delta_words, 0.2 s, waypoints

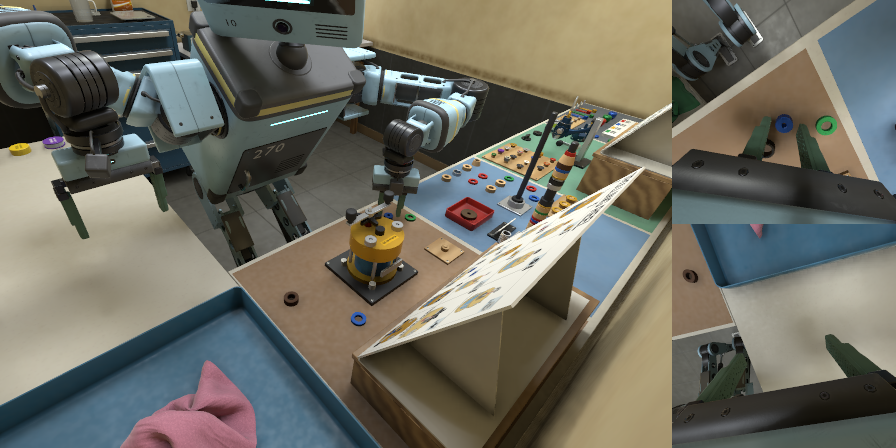R -320 367 475, 0 100 0, -75 0 -66, 110. L 177 551 791, 0 100 1, 100 0 -6, 37. Base. Camera 577, 4 61 79, 100 -6 0

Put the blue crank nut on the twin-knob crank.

R right 0 L right 1 down 9 tipaway 0 B500500500
